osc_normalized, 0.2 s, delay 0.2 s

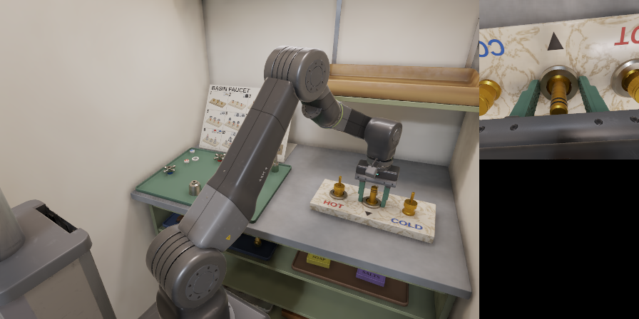R 634 -211 43, 0 0 -100, -8 100 0, 54. Camera -201 -345 609, 70 53 -47, 58 -81 -6

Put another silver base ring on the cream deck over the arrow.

[0.000, 0.000, 0.000, 0.000, 0.000, 0.000, -0.21]
